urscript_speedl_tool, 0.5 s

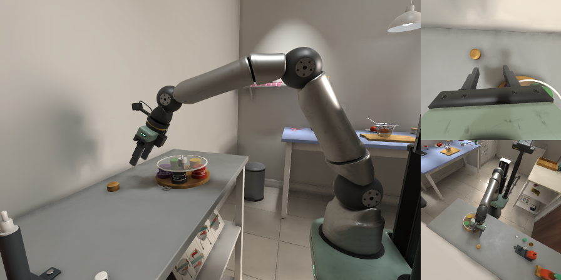R -234 196 638, -51 85 11, 22 0 98, 54. Base. Camera 288, 0 21 98, 100 1 0

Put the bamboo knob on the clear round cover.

speedl(in_tool([0.072, -0.092, 0.117, 0.06, -0.01, -0.11]), a=5)
rq_move(129)
set_base([0.000, 0.000, 0.000])
